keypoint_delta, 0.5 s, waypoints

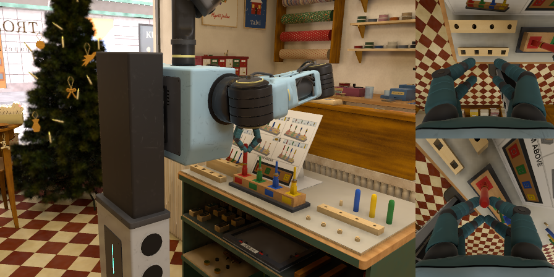R 143 323 1244, 0 100 0, 100 0 6, 10, tips 18 -14 130, 19 13 131, -19 6 128, -19 -7 128. L 19 287 1378, 0 100 -1, 61 -1 -79, 30, tips 18 23 131, 19 -23 131, -19 -23 131, -19 23 131. Base. Camera 481, 0 23 97, 100 -1 0

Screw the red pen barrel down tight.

R482500512523500521476500480t500506498i500489495m500497499r500503499 L500500499498500504504499497t500502500i500500500m500500500r500500500
